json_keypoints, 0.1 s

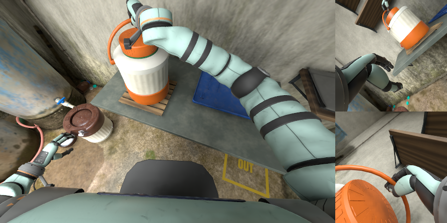R 610 147 1151, 64 34 -69, 61 33 72, 0, tips 11 39 101, 18 39 104, 3 38 103. L 239 432 850, 56 -10 -82, -81 14 -57, 45, tips 13 -11 104, 18 -68 105, 3 -69 105. Base. Camera 135 5 1340, 50 2 -87, 4 -100 0
{"right": {"points": [533.8, 106.1, 1234.3, 603.9, 144.1, 1144.1, 616.0, 150.7, 1158.5], "thumb": [11.4, 38.8, 101.0], "index": [17.5, 38.8, 103.7], "middle": [3.4, 37.8, 103.2]}, "left": {"points": [171.4, 443.1, 948.7, 212.8, 436.0, 831.7, 265.4, 427.0, 869.0], "thumb": [12.8, -10.8, 104.4], "index": [17.6, -68.2, 105.1], "middle": [3.3, -68.6, 105.4]}, "base": [0.0, 0.0, 0.000]}

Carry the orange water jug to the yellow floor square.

{"right": {"points": [535.2, 106.0, 1234.6, 605.3, 144.0, 1144.4, 617.5, 150.6, 1158.8], "thumb": [17.2, 65.9, 84.4], "index": [15.4, 19.4, 91.8], "middle": [4.9, 28.0, 97.2]}, "left": {"points": [172.1, 443.1, 949.2, 213.2, 436.0, 832.1, 265.9, 426.9, 869.2], "thumb": [13.0, -9.8, 104.3], "index": [17.5, -68.8, 104.8], "middle": [3.3, -68.2, 104.7]}}
